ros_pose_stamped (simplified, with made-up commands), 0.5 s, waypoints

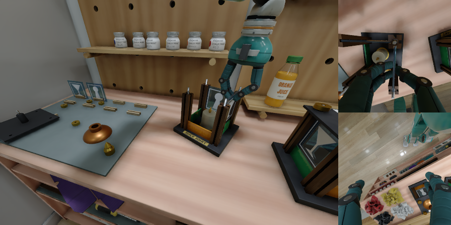R 270 -326 386, 0 0 -100, 0 100 0, 126, tips 0 -75 146, 12 74 147, -12 74 147. L 540 165 168, 0 4 -100, 2 -100 -4, 0, tips 0 8 146, 12 -9 146, -12 -9 147. Base. Head 45 32. Camera 172 63 317, 60 60 -53, 71 -71 0
right_pose: {position: {x: 0.2696, y: -0.3264, z: 0.3861}, orientation: {x: -0.001, y: 1.000, z: 0.001, w: 0.000}}
right_gripper: {position: 0.1261}
right_thumb: {thumb_x: 0.0000, thumb_y: -0.0749, thumb_z: 0.1456}
right_index: {index_x: 0.0115, index_y: 0.0736, index_z: 0.1467}
right_middle: {middle_x: -0.0115, middle_y: 0.0736, middle_z: 0.1467}
left_pose: {position: {x: 0.5404, y: 0.1651, z: 0.1681}, orientation: {x: -1.000, y: -0.008, z: -0.001, w: 0.018}}
left_gripper: {position: 0.0000}
left_thumb: {thumb_x: 0.0000, thumb_y: 0.0075, thumb_z: 0.1457}
left_index: {index_x: 0.0115, index_y: -0.0093, index_z: 0.1459}
left_middle: {middle_x: -0.0115, middle_y: -0.0089, middle_z: 0.1468}
base: {forward: 0.0000, left: 0.0000, turn_left: 0.000}
head: {pan: 0.785, tilt: 0.559}

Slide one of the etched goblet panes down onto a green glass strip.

right_pose: {position: {x: 0.2695, y: -0.3265, z: 0.3861}, orientation: {x: -0.001, y: 1.000, z: 0.001, w: 0.000}}
left_pose: {position: {x: 0.5401, y: 0.1657, z: 0.1524}, orientation: {x: -1.000, y: -0.008, z: -0.002, w: 0.018}}
left_thumb: {thumb_x: 0.0000, thumb_y: 0.0072, thumb_z: 0.1450}
left_index: {index_x: 0.0115, index_y: -0.0089, index_z: 0.1455}
left_middle: {middle_x: -0.0115, middle_y: -0.0083, middle_z: 0.1462}
base: {forward: -0.0001, left: 0.0001, turn_left: 0.000}
head: {pan: 0.783, tilt: 0.559}
